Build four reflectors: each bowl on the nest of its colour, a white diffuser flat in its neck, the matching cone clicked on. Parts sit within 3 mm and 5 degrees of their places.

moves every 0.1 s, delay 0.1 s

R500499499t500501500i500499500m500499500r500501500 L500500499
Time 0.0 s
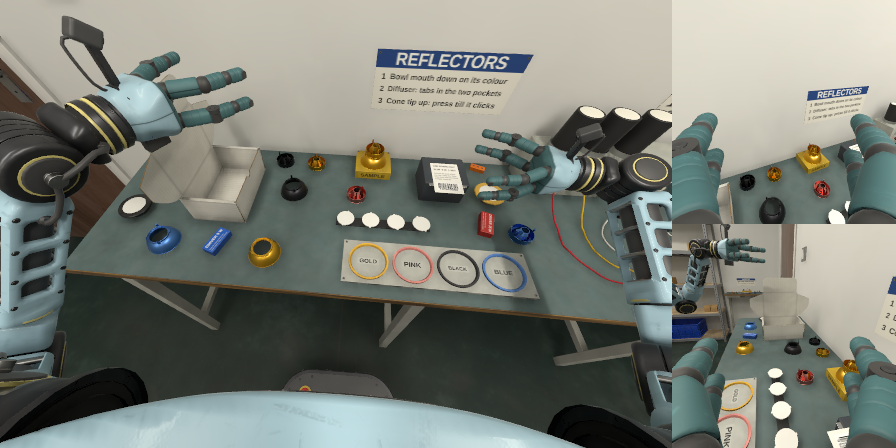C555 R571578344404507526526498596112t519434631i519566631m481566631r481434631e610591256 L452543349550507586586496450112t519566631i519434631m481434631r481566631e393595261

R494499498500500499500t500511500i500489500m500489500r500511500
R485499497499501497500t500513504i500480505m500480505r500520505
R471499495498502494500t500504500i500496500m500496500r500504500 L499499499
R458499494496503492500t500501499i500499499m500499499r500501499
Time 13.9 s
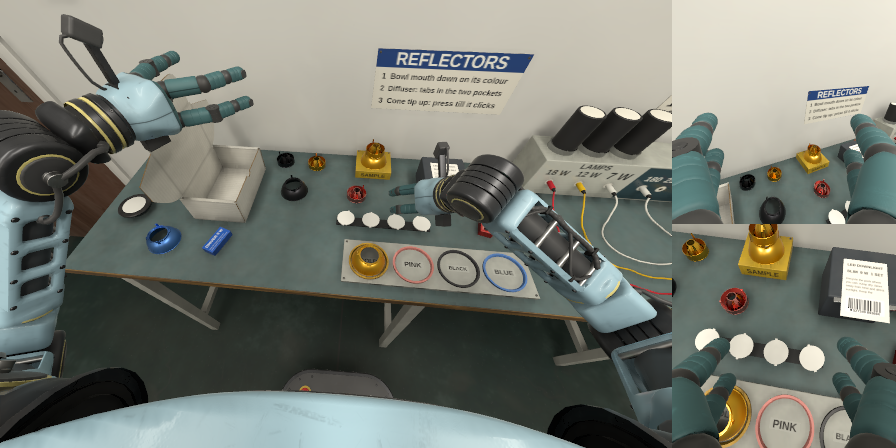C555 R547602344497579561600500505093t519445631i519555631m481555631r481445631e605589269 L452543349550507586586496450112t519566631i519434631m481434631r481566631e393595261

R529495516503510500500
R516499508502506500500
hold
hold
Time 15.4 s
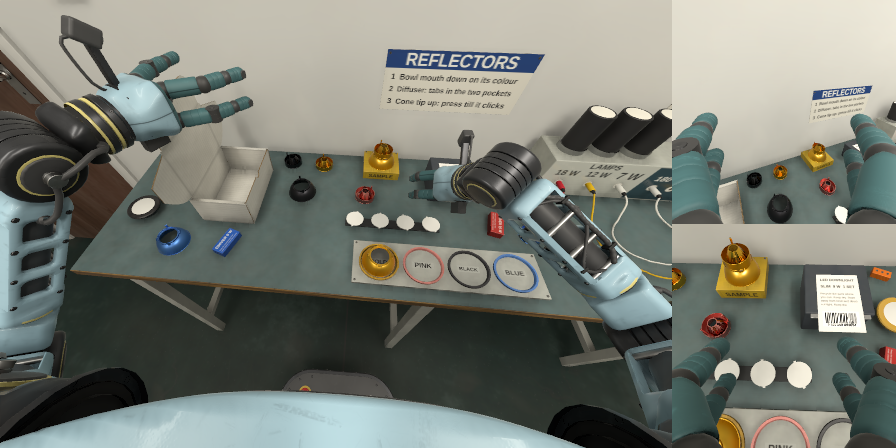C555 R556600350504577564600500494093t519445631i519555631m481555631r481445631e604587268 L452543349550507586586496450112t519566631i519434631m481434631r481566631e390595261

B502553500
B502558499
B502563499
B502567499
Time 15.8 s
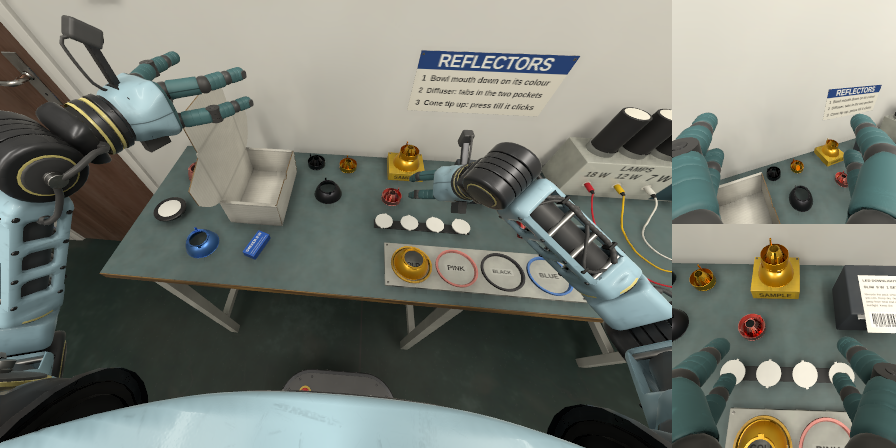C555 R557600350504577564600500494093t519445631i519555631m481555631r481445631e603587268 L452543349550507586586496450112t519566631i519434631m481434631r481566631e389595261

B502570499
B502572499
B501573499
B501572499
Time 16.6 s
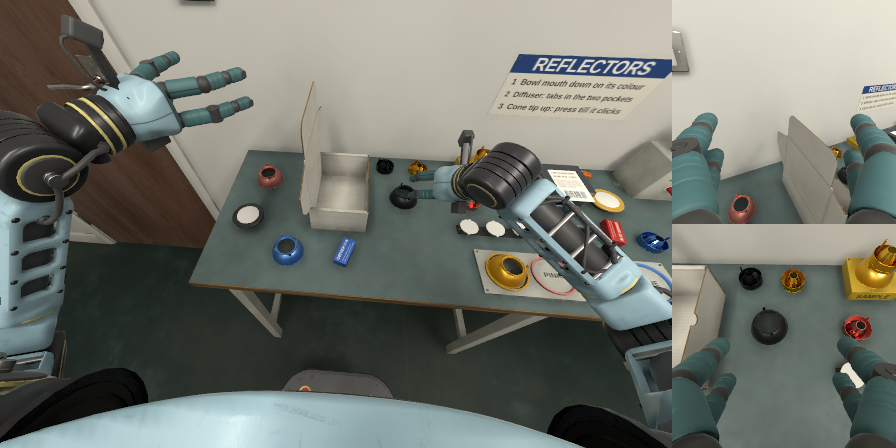C555 R557600350504577564600500494093t519445631i519555631m481555631r481445631e604587268 L452543349550507586586496450112t519566631i519434631m481434631r481566631e390595261

B502556499
B501551500
B501545500
B501537500
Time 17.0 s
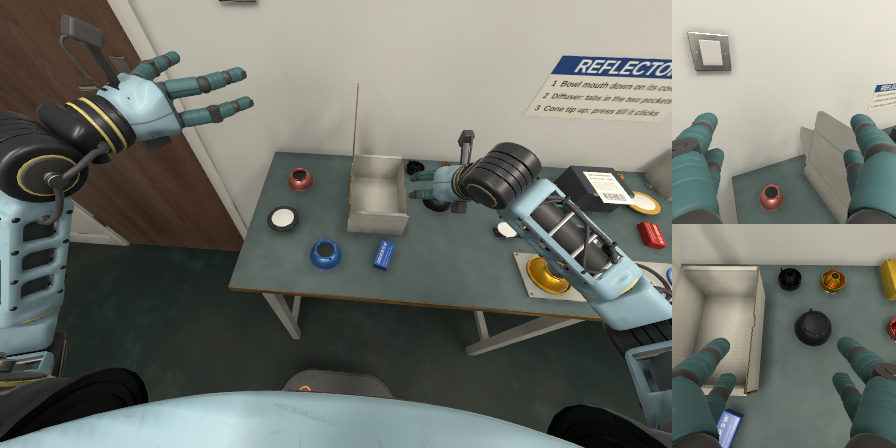C555 R557600350504577564600500494093t519445631i519555631m481555631r481445631e608587267 L453543349550507586586496450112t519566631i519434631m481434631r481566631e393595261

B501529499
B500521499
B500513500
hold
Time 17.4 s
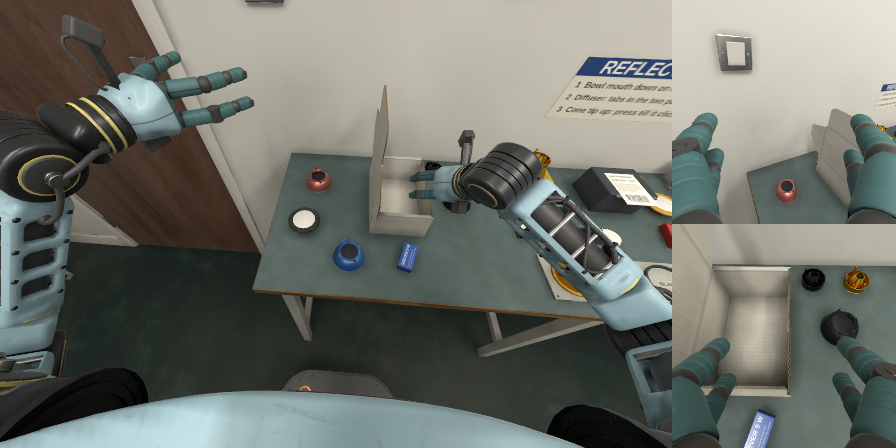C555 R557600350504577564600500494093t519445631i519555631m481555631r481445631e608587267 L453543349550507586586495450112t519566631i519434631m481434631r481566631e394595261

hold
hold
hold
hold
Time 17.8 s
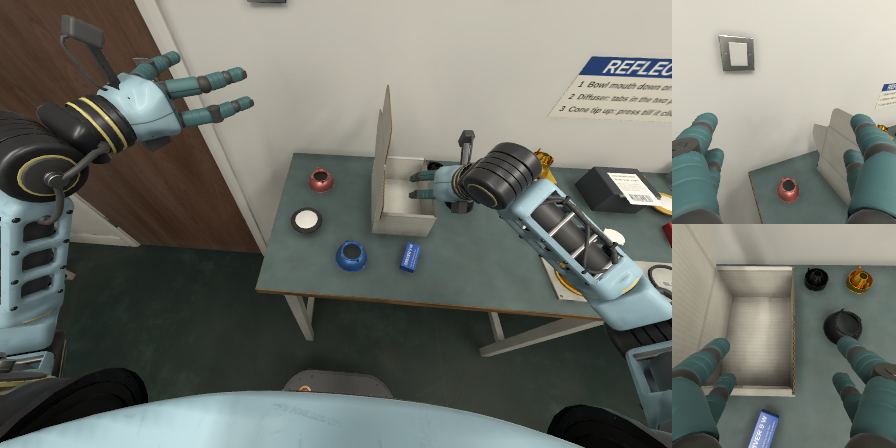C555 R557600350504577564600500494093t519445631i519555631m481555631r481445631e607587267 L453543349550507586586496450112t519566631i519434631m481434631r481566631e392595261

R506499504500499500500
R515500510499498500500
R528502518498497500500
R537505525498495500500
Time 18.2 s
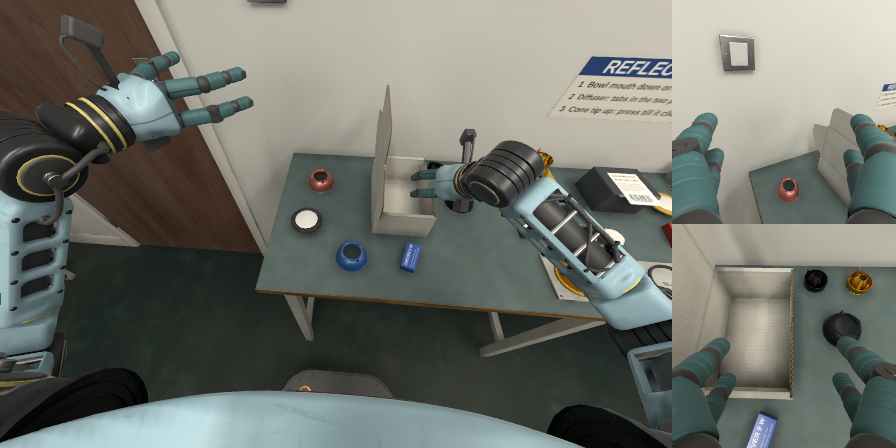C555 R559600351503577563600500495093t519445631i519555631m481555631r481445631e608586267 L452543349550507586586496450112t519566631i519434631m481434631r481566631e393595261

R544511529498494500500
R546518531497494500500
R545525531497494500500
R543531529497493499500
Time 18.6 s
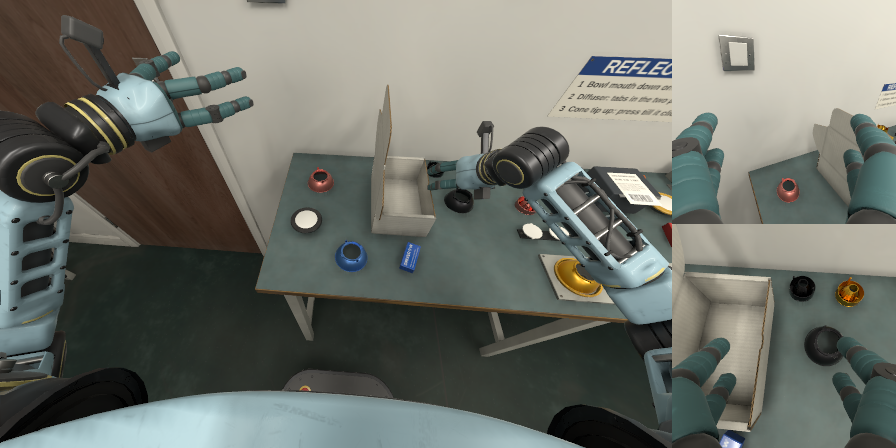C555 R574605362498580560600500502093t519445631i519555631m481555631r481445631e611583266 L452543349550507586586496450112t519566631i519434631m481434631r481566631e393595261

R539533526498493499500
R533533522498494499500
R525526516
R516519511499497499500
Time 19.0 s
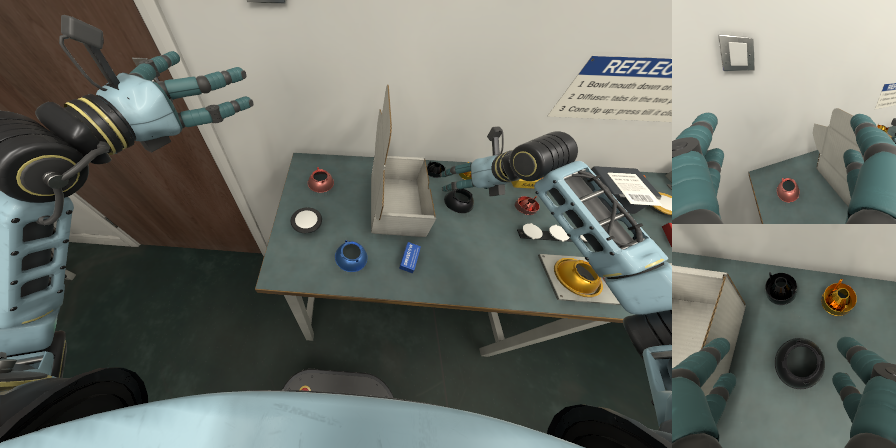C555 R586615371494582557600500509093t519445631i519555631m481555631r481445631e610584267 L452543349550507586586496450112t519566631i519434631m481434631r481566631e392595261

R509510505
hold
R500501499500500500500
hold
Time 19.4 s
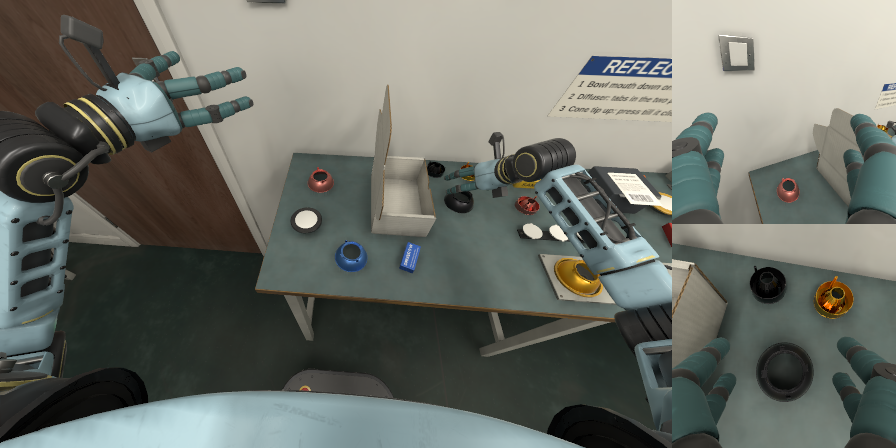C555 R590620374493582556599500512093t519445631i519555631m481555631r481445631e609584268 L452543349550507586586496450112t519566631i519434631m481434631r481566631e393595261

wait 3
R499499499
hold
hold
R500506502
R500514505
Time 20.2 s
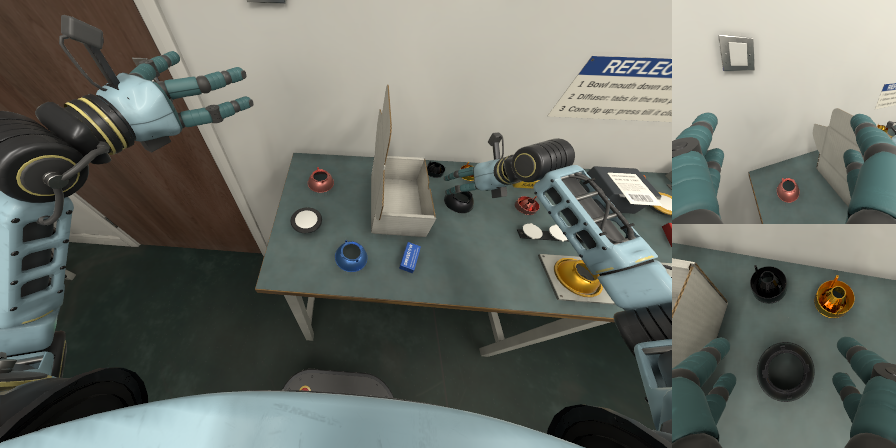C555 R590620374493582556599500512093t519445631i519555631m481555631r481445631e608584268 L452543349550507586586496450112t519566631i519434631m481434631r481566631e393595261

R500523506
R500527505t500504500i500497500m500496500r500504500e493505504
R500525503t500503500i500495501m500494501r500505501
R500519501t500503500i500497500m500497500r500503500
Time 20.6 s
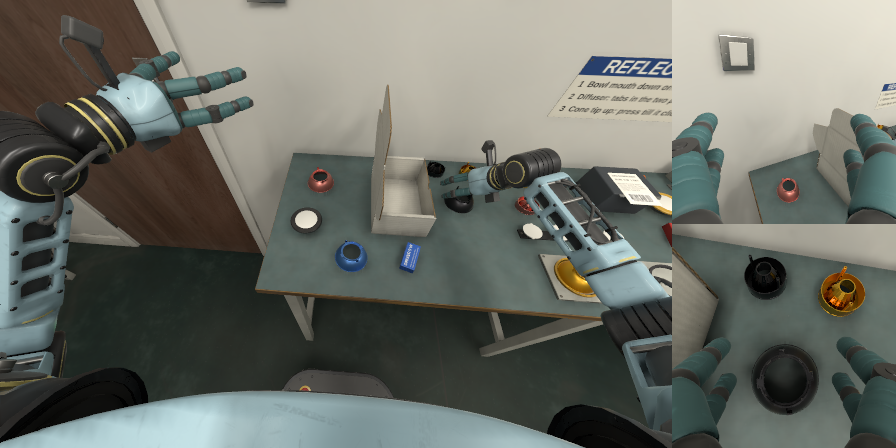C555 R590629376493583556599500512089t519447631i519553631m481552631r481448631e606586269 L452543349550507586586496450112t519566631i519434631m481434631r481566631e393595261

R500511499t500503501i500494501m500494501r500506501
Rt500501500i500500499m500500499r500500499
R500501499t500504500i500495500m500494500r500505500
Rt500502499i500498499m500497499r500502499
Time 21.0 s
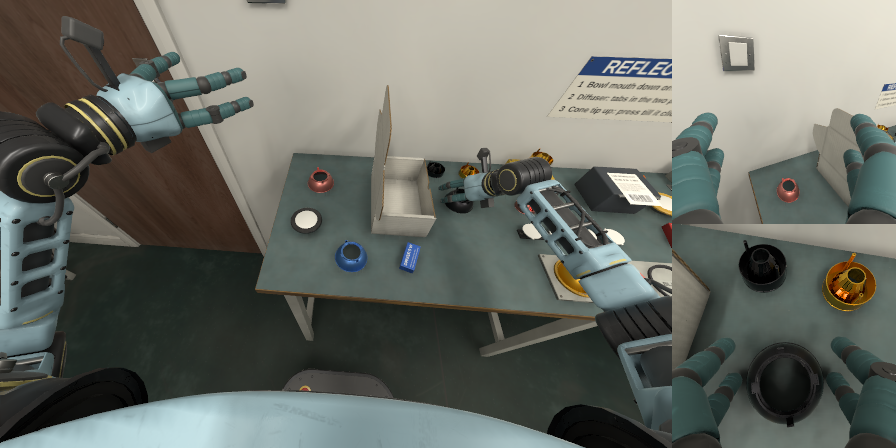C555 R590632376493582556599500512083t519450632i519549632m481549631r481451631e606587269 L452543349550507586586496450112t519566631i519434631m481434631r481566631e393595261

Rt500509500i500491500m500495500r500504500
Rt500504500i500496500m500495500r500504500
Rt500505500i500496500m500495500r500505500
Rt500503500i500497500
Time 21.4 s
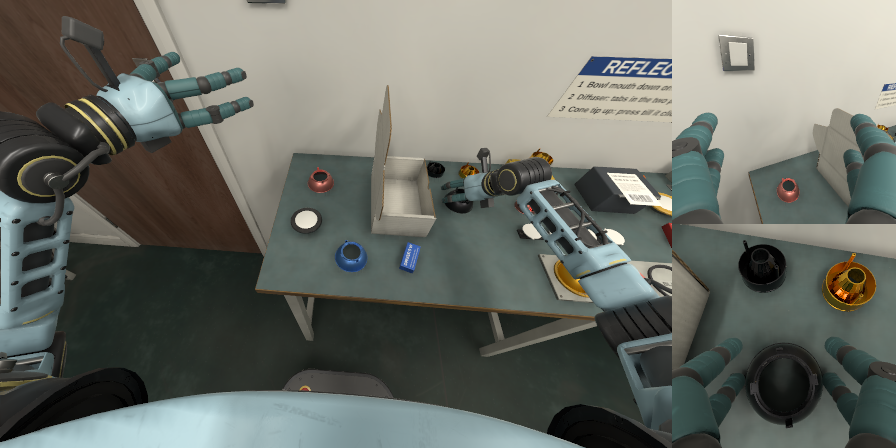C555 R590632376493582556599500512071t519456631i519543631m481544631r481455631e605587269 L452543349550507586586496450112t519566631i519434631m481434631r481566631e393595261

Rt500500499i500499500m500498500r500501500
Rt500503500i500494500m500493500r500507500
Rt500507499i500488499m500486499r500513499
Rt500510500i500484499m500481499r500518499
Rt500499500i500503500m500498500r500503500
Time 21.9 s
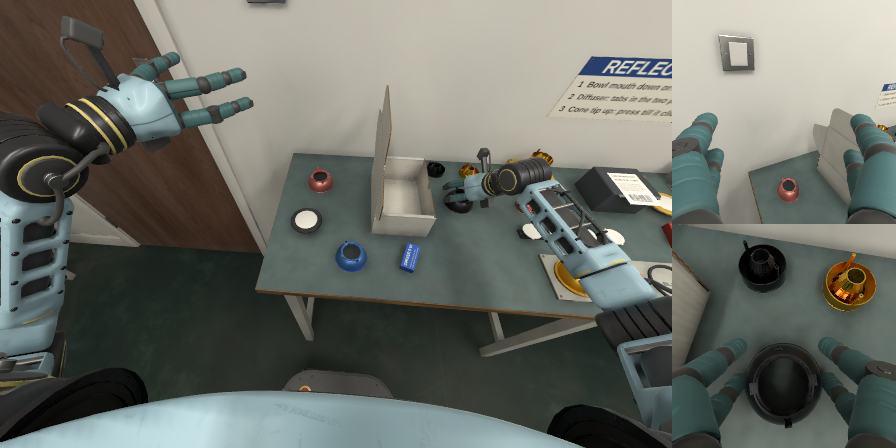C555 R590632376493582556599500512053t519464631i519533631m481542631r481457631e605587269 L452543349550507586586496450112t519566631i519434631m481434631r481566631e393595261

Rr500503500
Rr500504500
Rm500497500r500505500
Rm500496500r500506500
